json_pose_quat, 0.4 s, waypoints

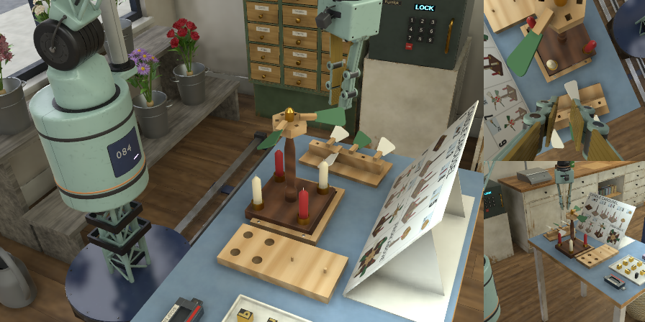R 760 128 1088, -3 -4 -100, -85 53 0, 23. Camera 1117 -873 1666, -44 68 -58, 86 50 -7
{"arm": {"position": [0.760, 0.128, 1.088], "rotation": [0.021, 0.485, -0.874, 0.010], "gripper": 0.023}}

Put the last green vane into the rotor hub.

{"arm": {"position": [0.775, 0.209, 0.942], "rotation": [0.011, 0.675, -0.738, 0.007]}}
